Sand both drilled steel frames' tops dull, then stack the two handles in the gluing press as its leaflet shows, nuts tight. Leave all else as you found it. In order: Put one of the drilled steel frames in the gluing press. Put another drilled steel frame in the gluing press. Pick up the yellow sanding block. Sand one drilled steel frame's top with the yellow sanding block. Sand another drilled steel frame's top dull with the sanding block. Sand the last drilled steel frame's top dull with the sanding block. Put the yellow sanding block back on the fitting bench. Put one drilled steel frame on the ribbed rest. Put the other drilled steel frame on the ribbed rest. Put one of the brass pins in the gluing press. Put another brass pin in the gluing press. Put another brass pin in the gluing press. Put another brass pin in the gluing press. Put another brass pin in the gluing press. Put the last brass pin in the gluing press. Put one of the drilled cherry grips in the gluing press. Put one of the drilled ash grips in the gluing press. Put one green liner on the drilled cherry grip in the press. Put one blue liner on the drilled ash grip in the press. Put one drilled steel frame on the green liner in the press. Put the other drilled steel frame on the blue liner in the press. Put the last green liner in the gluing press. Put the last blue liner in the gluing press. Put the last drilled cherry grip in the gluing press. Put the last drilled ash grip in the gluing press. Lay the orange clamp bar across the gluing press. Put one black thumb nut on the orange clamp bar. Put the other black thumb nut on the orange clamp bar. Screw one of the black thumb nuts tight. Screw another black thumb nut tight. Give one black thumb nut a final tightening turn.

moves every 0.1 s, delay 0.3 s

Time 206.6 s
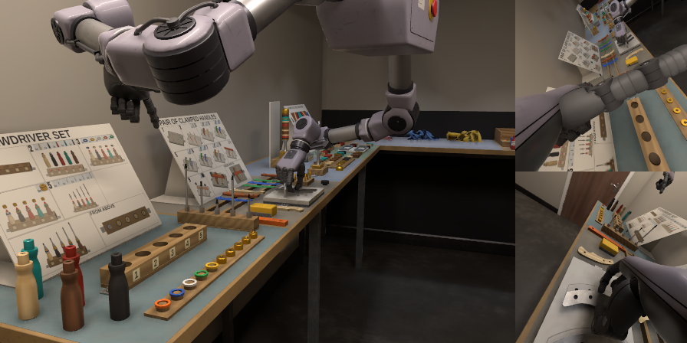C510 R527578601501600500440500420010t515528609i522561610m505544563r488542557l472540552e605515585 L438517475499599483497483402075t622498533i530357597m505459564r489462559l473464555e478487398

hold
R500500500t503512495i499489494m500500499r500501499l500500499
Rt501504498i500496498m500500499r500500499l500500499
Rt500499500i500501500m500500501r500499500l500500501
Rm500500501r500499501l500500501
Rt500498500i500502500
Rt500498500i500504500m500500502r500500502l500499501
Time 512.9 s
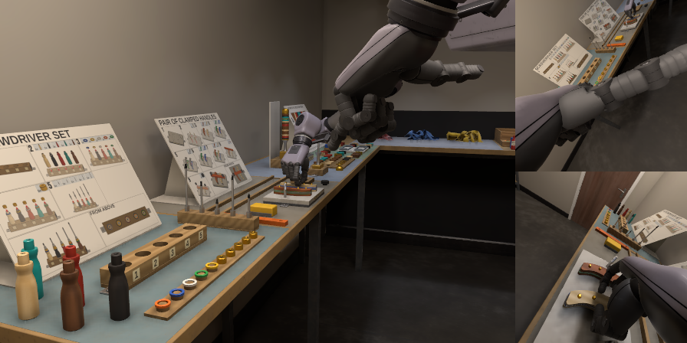C510 R532574612505600499447502415010t515528609i522560610m505545563r488543556l472540551e592489591 L538516371511598487562483424076t622499532i530357597m505460564r489462559l473464555e618487339

Rt500499500i500501500
hold
Rt500498500i500502500
Rt500496500i500506500m500499505r500498504l500499503
Rt500495500i501508500m500498507r500499505l501498505
Rt501498500m500498508r500499505l501498506
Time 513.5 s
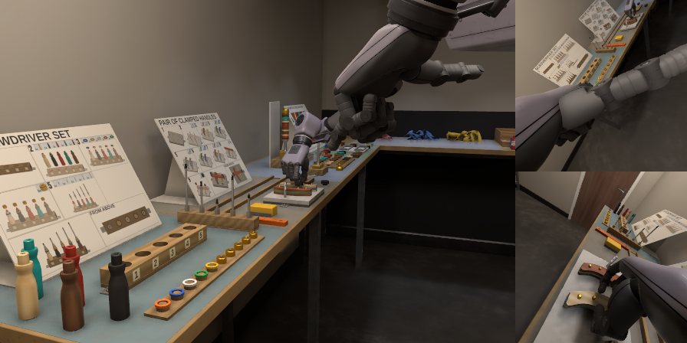C510 R532574612505600499447502415011t515527609i522560610m505545563r488543556l472540551e592489591 L538516371511598487562483424076t622499532i530357597m505460564r489462559l473464555e618487339

Rm500500506r500499505l500499505
Rm500501504r500499505l500500504
R500493500m500501503r500499504
R500480500l500500501
R501471501
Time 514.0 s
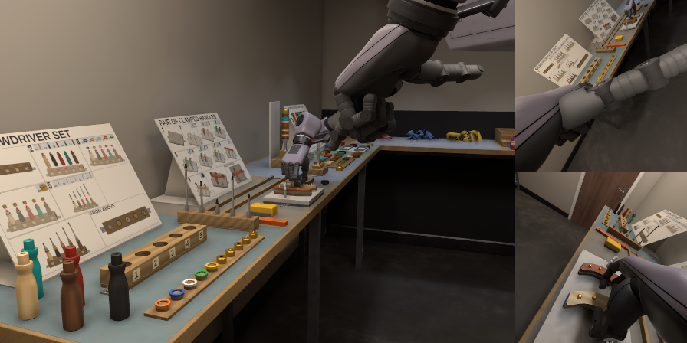C510 R532574612505600499447502415018t516523609i523569610m505543571r488541562l473538557e592489591 L538516371511598487562483424076t622499532i530357597m505460564r489462559l473464555e618487339

R500470501
R500478499
R500490499
hold
R500500500
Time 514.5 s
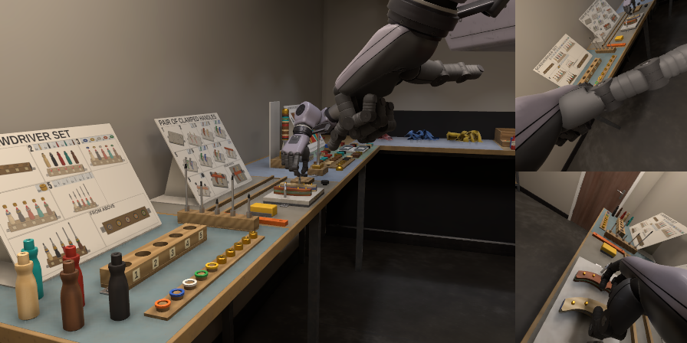C510 R532565613505600500447503415018t516523609i523569610m505544574r489540566l473538559e597480598 L538516371511599487562483424076t622499532i530357597m505460564r489462559l473464555e618487339

hold
Rt500500501i500501502m500500501
Rt499495508i501509510m500501512
Rt499482515i502522516m500514535
Rt500473513i502529512m500537546
Rt500471505i502523504m500557536
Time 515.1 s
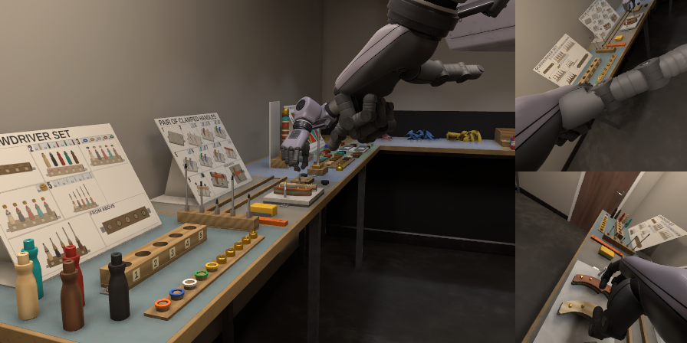C510 R532562612505600499447502415018t516523609i523569610m505544574r489540566l473538559e598477599 L538516371511598487562483424076t622499532i530357597m505460564r489462559l473464555e618487338

Rt500482500m500548516
Rt500491499i501506499m500528502
Rm500510499
Rt500499500m500504500
hold
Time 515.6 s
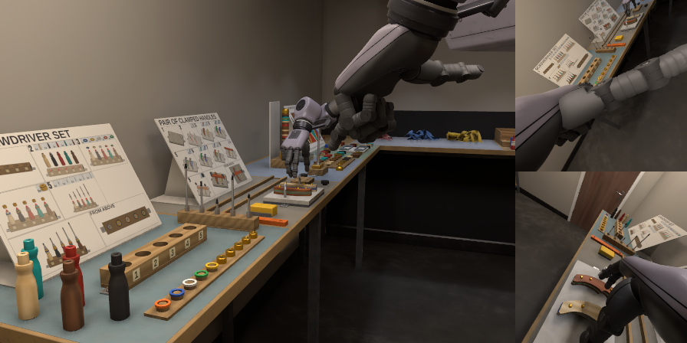C510 R532562612505600499447502415093t515491623i526602625m505596626r489540566l473538559e598477599 L538516371511599487562483424076t622499532i530357597m505460564r489462559l473464555e618487339

hold
R497493495500499500500t500508501i500497501m500495500
R492486487500498500500t500511501i499494501m500492500
R486486476500496500500t500511501i499491501m500489500
R482491467499495501500t500509500i499490500m500489500
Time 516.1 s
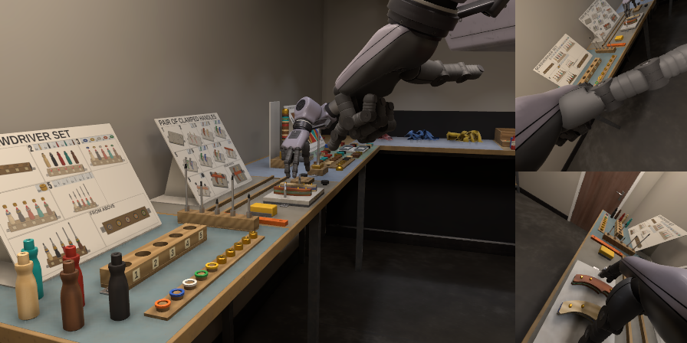C510 R532562612505600499447502415096t515488623i526605624m505607625r489540566l473538559e598477599 L538516371511598487562483424076t622499532i530357597m505460564r489462559l473464555e618487339

R479494463499494501500t500509500i499490500m500489500
R480494466500494501500t500510500i499490500m500489500
R483495472500496501500t500511500i499490500m500489500
R488496478500497500500t500511500i499490500m500489500
R494498488t500511500i499490500m500489500
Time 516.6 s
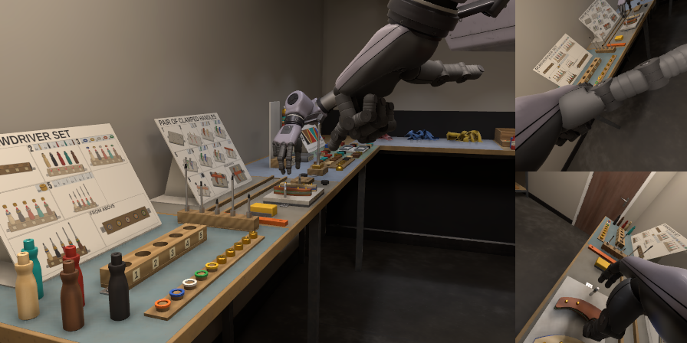C510 R524556598505600500455502411070t515505624i524590626m505590625r489540566l473538559e597473601 L538516371511598487562483424076t622499532i530357597m505460564r489462559l473464555e618487339

Rt500510500i499489500m500489500
Rt500502500i499495500m500495500
Rt500502500i499495500m500496500
Rt500499500
Rt500505499i500495499m500497499r500500499l500500499 B500501499
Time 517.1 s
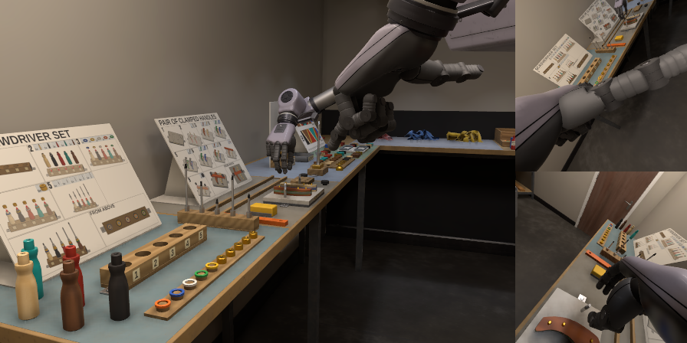C510 R520555590504600500458502409038t515521624i523574626m505573625r489540566l473538559e596476599 L538516371511598487562483424076t622499532i530357597m505460564r489462559l473464555e618487339

Rt500502500i500499500m500499500r500500501l500500501 B503505491
Rt500502500i500498500m500499500r500499500l500500501 B508514475
Ri500501500m500501500r500500501 B514524457
B519532443
Rm500501500 B522537434
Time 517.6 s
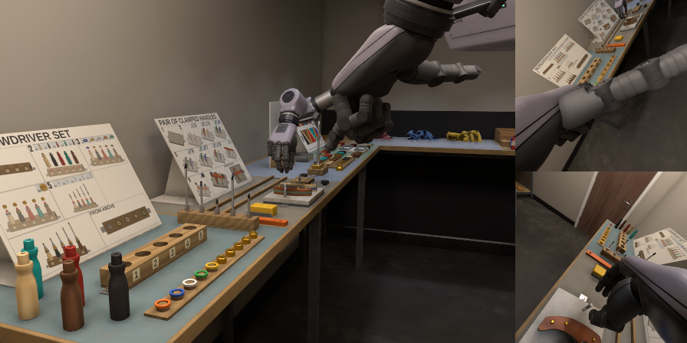C510 R522555591504600500456502410032t515523624i523570625m505570625r489540566l473538559e596476599 L536516371511599487561483423076t622499532i530357597m505460564r489462559l473464555e617487338

B523538431
B522536435
B519532442
B514524457
B508514473
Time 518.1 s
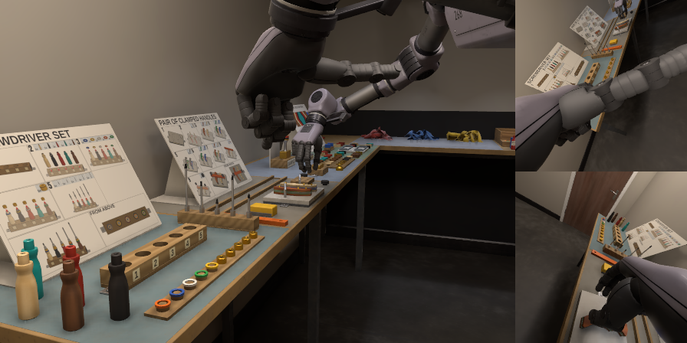C510 R542555591504600499438502421032t515523624i523570625m505570625r489540566l473538560e615476584 L509516373508598484543483411076t622499532i530357597m505460564r489462559l473464555e583487325

hold
hold
hold
hold
hold
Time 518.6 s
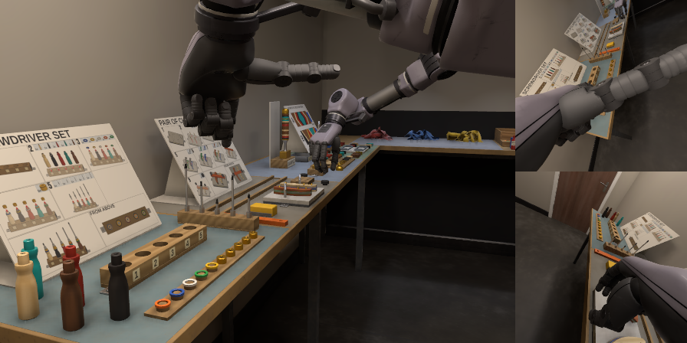C510 R552555589504600499430502429032t515523624i523570625m505571625r489540566l473538560e627476572 L495516377506598484533483407076t622499532i530357597m505460564r489462559l473464555e559487319

R490500492500498500500
R479500483500496500500
R469500473500495501500
R464500469500494501500
R461500466500493501500
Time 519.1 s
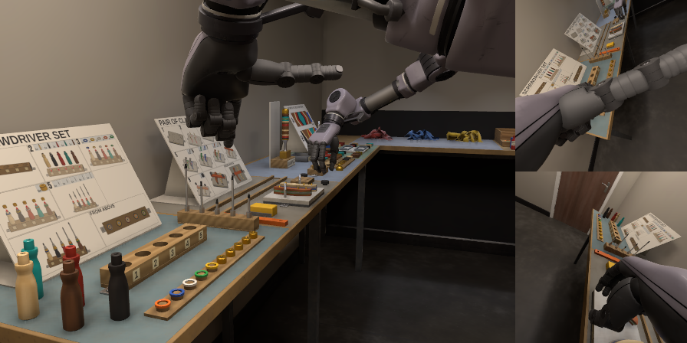C510 R550555587504600499431502427032t515523624i523570625m505571625r489540566l473538560e626477572 L495516377506598484533483407076t622499532i530357597m505460564r489462559l473464555e560487320

R460499466500493501500
R459499466500493501500
R460500467500493501500
R460500466500492501500
R460500465500492501500
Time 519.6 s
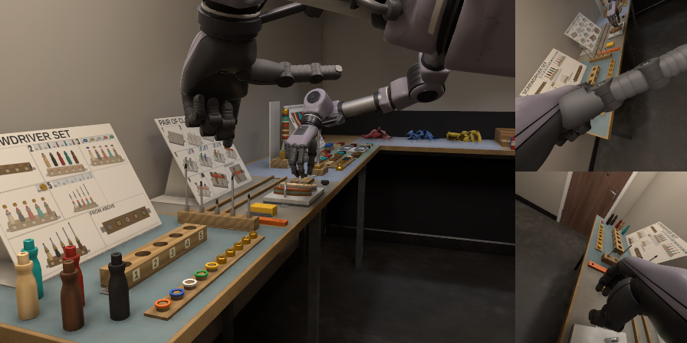C510 R531555571503600499440501420032t515523624i523570625m505571625r489540566l473538560e615491566 L495516377506598484533483407076t622499532i530357597m505460564r489462559l473464555e560487320

R460499466500493501500
R460500466500493501500
R460501466501493501500
R462503467501493501500
R472511476500495501500
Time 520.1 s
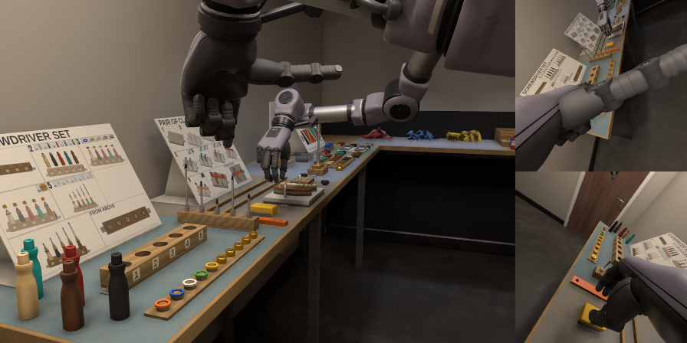C510 R511555553501600500451500413032t515523624i523571625m505571625r489540566l473538560e595503554 L495516377506598484533483407076t622499532i530357597m505460564r489462559l473464555e560487320

R482521485500497501500
R492529493
R497532497500499500500
R500530500
R501526501
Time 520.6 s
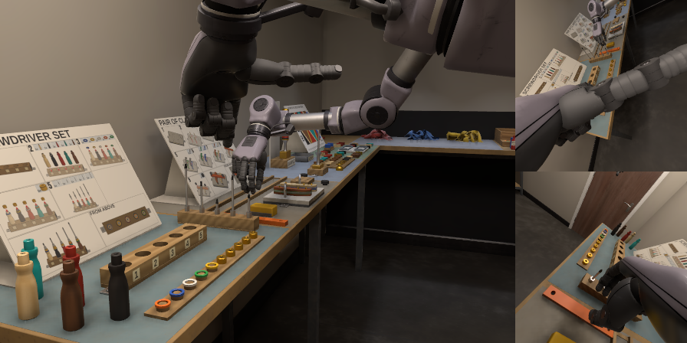C510 R496561540500600500459500409032t515523624i523571625m505571625r489540566l473538560e578507543 L495516377506598484533483407076t622499532i530357597m505460564r489462559l473464555e560487320

R501515500
R500505500
hold
hold
hold
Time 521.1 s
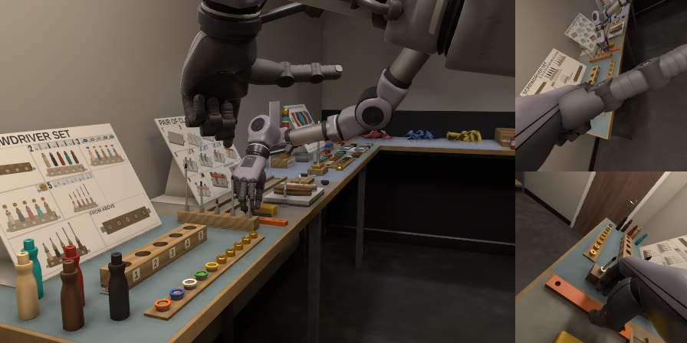C510 R496573540500600500460500408032t515523624i523571625m505571625r489540566l473538560e574508539 L495516377506598484533483407076t622499532i530357597m505460564r489462559l473464555e560487320

hold
R500500501
hold
R499500501
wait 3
R501508501
R501517502500501500500
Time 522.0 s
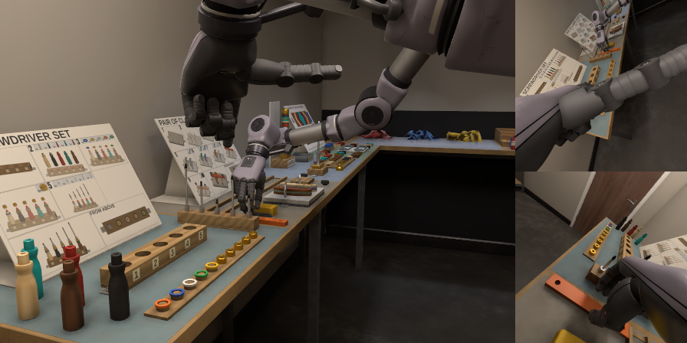C510 R496573540500600500460500408032t515523624i523571625m505571625r489540566l473538560e574508539 L495516377506599484533483407076t622499532i530357597m505460564r489462559l473464555e560487320

R501518501
R500514501
R500507500
hold
hold
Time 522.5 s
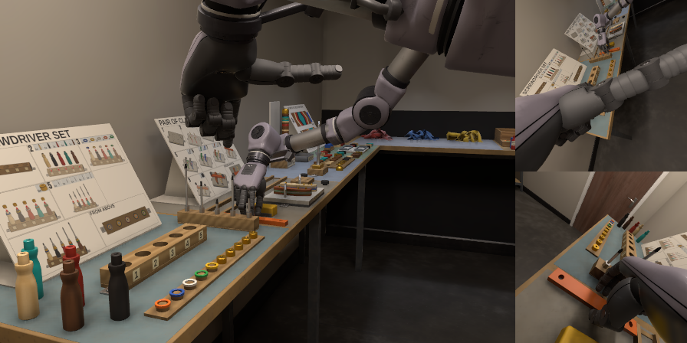C510 R496579541500600500459500409032t515523624i523571625m505571625r489540566l473538560e572508538 L495516377506598484533483407076t622499532i530357597m505460564r489462559l473464555e560487320

R500501500t500502500i500499500m500498500
Rt500505500i500495500m500495500
hold
Rt500505500i500495500m500495500
Rt500505500i500495500m500498500
Rt500505500i500495500m500501500
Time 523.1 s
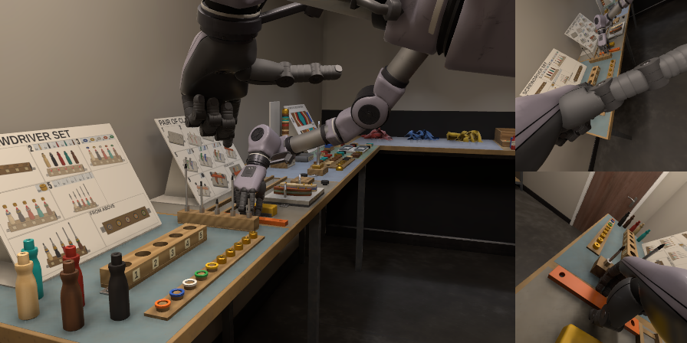C510 R496580541500600500459500409030t515524624i522569625m505569625r489540566l473538560e572507538 L495516377506599484533483407076t622499532i530357597m505460564r489462559l473464555e560487320

Rt500506500i500495500
Rt500506498i500497499m500497499
Rt501516495i499492497m500491497r500500497l500500498
Rt502526490i499487495m500487495
Rt503529489i499485495m500488495r500500497l500500497
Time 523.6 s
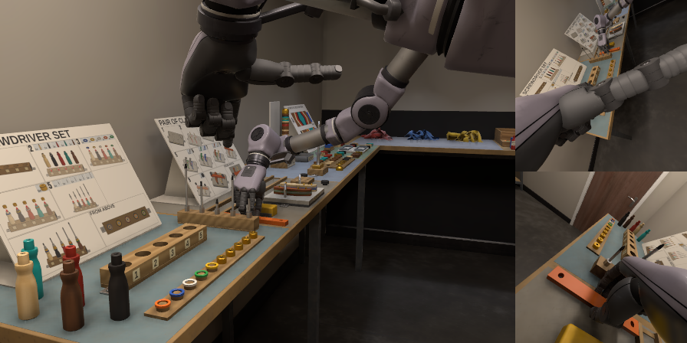C510 R496580541500600500459500409023t515527625i522563626m505566625r489540566l473538560e572507538 L495516377506599484533483407076t622499532i530357597m505460564r489462559l473464555e560487320

Rm500488495r500500497
Rr500500497l500500498
Rr500500497l500500498
R500498499r500500497l500500498
R500485499
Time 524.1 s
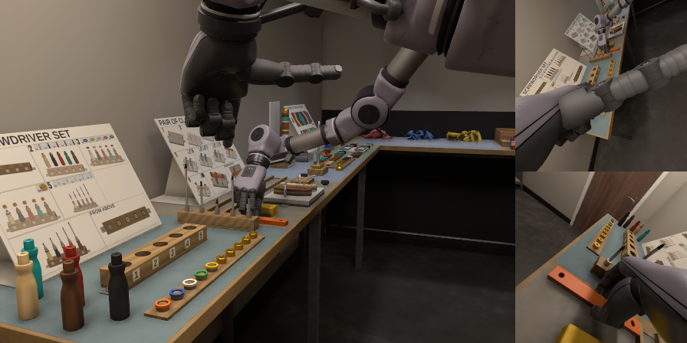C510 R496580541500600500459500409018t514530624i522563625m505563625r489540563l473538557e572507538 L495516377506599484533483407076t622499532i530357597m505460564r489462559l473464555e560487320

R500469501t504527490r500501497l500501498
R501456506
R504453509500501500500
R506463514500507500500r500501499l500501498
R509480518499514500500
